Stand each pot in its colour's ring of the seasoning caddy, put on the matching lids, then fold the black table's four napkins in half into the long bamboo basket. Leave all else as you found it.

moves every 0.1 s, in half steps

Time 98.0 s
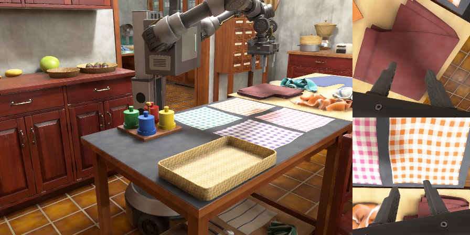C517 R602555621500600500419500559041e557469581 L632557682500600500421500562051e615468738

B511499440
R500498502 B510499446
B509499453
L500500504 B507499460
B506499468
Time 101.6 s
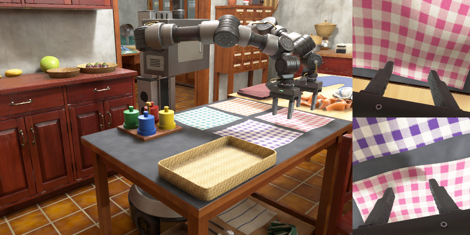C517 R612593558500600501437499578060e552505569 L650592587500600500438500578061e616507639

L502514498e496512498
R500504502 L500504500
hold
hold
hold
R500504500 L500504500
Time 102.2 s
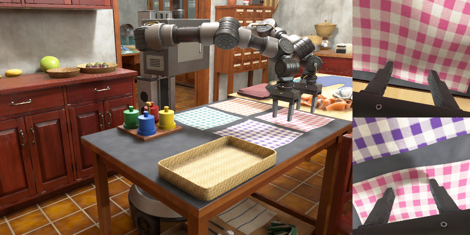C517 R613595557500600500437500578060e552507569 L650595587500600500438500578061e616508639

R500510500 L500510500
R500514500 L500514500
R500514500498502500500 L500514500
R500514500 L500514500500500502500
R500514500 L500514500
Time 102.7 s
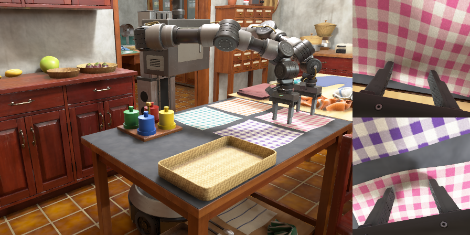C517 R613598557500600500438500578060e553509569 L650598587500600500438500578061e615511638

R500512500 L500514500
R498512500 L500512500
hold
hold
R500506500500500502497 L500506500502500500497
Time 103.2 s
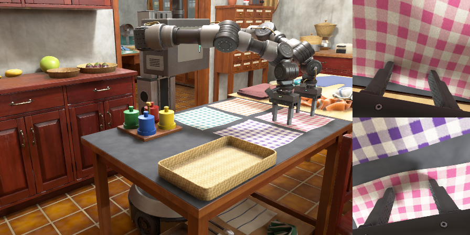C517 R613599557500600500438500578060e553510570 L650599587500600500437500578061e614512637

R500504500 L500504500
R500504500500500500497
L500504500500500500497
R500504500500500500497
L498504500500500500497
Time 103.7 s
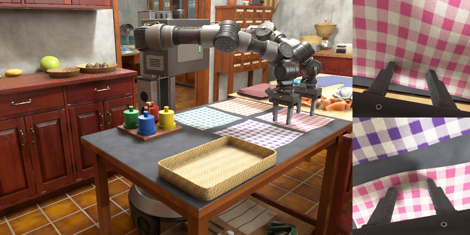C517 R613599557500600500438500579054e553510570 L650599587500600500438500578056e614512637

R500504498500500500497
L500504500500500502497
R500504498500500500497
L500504500500500500497
R500504500500500500497 L500504500
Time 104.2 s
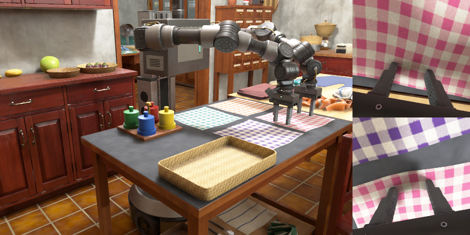C517 R613599557500600500438500579049e553510570 L650599587500600500438500578048e614512637

L500504500500500500497
R500504500500500500497
L500504500500500500497
R500504498500500500497
L500504500500500500497
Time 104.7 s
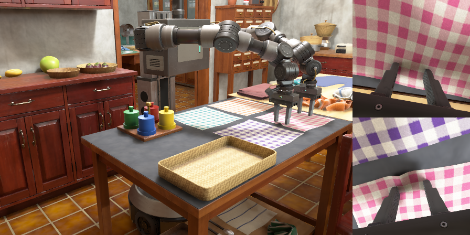C517 R613599557500600500438500578042e553510570 L650599587500600500438500578043e615512638

R500504498500500500497
L500504498500500500497
R500504500500500500497
L500504498500500500497
R500504500500500500497
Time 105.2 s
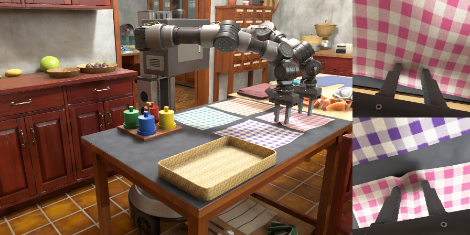C517 R613599557500600500438500578037e553510570 L650599587500600500437500578036e615512637

L500504500500500500497
R500504498500500500497
L500504500500500500497
R500504498500500500497 L500504498500500502535
L500500498
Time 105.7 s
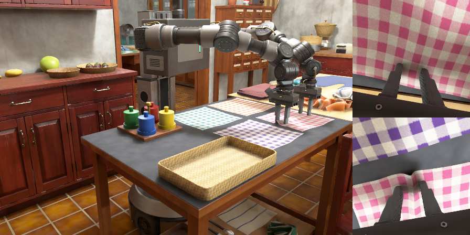C517 R613599557500600500438500578030e553510570 L650599587500600500438500578031e615512637

R500504500500500500497 L500496498
L500494500
R500504500500500500497
hold
R500504500500500500497
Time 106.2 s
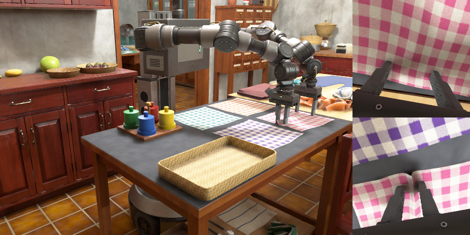C517 R613599557500600500438500578026e553510570 L650598587499600500438500578068e615511638

hold
R500504498500500500497
hold
R500504500500500500497
hold
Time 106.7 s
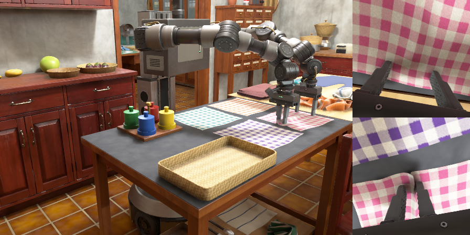C517 R613599557500600500438500578019e553510570 L650598587499600500438500578068e615511638

R500504500500500500497
hold
R500504500500500500497
hold
R500504500500500500497
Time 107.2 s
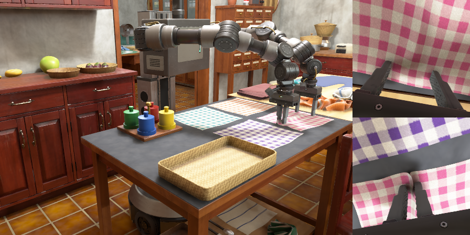C517 R613599557500600500438500578014e553510570 L650598587499600500438500578068e615511638

hold
R500504500500500500497
hold
R500504500500500500497
hold
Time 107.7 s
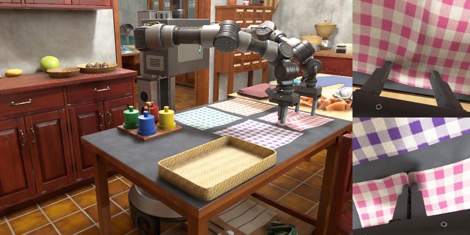C517 R613599557500600499438500578002e553510570 L650598587499600500438500578068e615511638

R500504500500500500497
L502506500
L502510500
R500504500500500500507 L500510500
hold
